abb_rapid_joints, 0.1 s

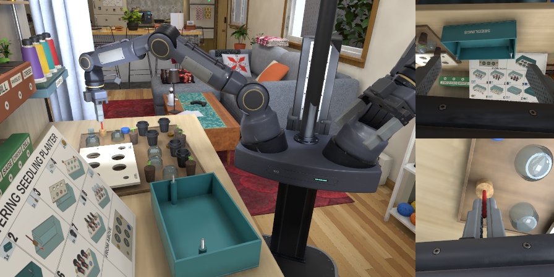R joints 70 40 -27 48 17 75 -57, 136 -786 944, 0 0 -100, 55 84 0, 5. L joints -2 -2 8 118 23 47 -72, 386 86 1123, 28 -62 -74, 91 40 0, 110. Torso joints 528. Base. Camera 1045 -21 1364, -86 -29 -41, -33 94 2
T_ROB_R: MoveAbsJ [70.0,40.3,-27.0,48.0,16.9,74.5,-56.5], vmax, fine, tool0;
T_ROB_R: g_MoveTo 4.7;
T_ROB_L: MoveAbsJ [-2.3,-2.4,7.8,117.7,22.7,46.9,-72.1], vmax, fine, tool0;
T_ROB_L: g_MoveTo 110.0;
Set_torso [527.7];
Set_base [0.0,0.0,0.0];

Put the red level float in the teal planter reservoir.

T_ROB_R: MoveAbsJ [70.0,39.8,-27.1,47.3,16.8,75.6,-56.4], vmax, fine, tool0;
T_ROB_R: g_MoveTo 0.0;
T_ROB_L: MoveAbsJ [-2.3,-2.4,7.8,117.7,22.8,46.9,-72.2], vmax, fine, tool0;
Set_base [0.0,0.1,0.0];
